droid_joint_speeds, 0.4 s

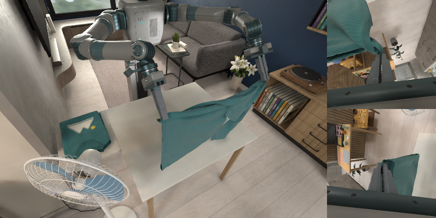R joints 92 36 -79 73 -118 68 -50, 898 -293 491, 67 0 -74, -74 0 -67, 5. L joints 98 37 -90 73 68 -62 -149, 900 299 493, 67 0 -74, 14 98 12, 4. Torso joints 826. Base. Camera 1283 -526 968, -62 37 -70, 48 87 3

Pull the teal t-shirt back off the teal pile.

[-0.14, 0.19, -0.04, 0.44, -0.12, 0.03, 0.27, 1.00, -0.06, 0.20, -0.11, 0.45, -0.15, 0.01, 0.08, 0.98, -0.003, 0.000, 0.000, 0.000]
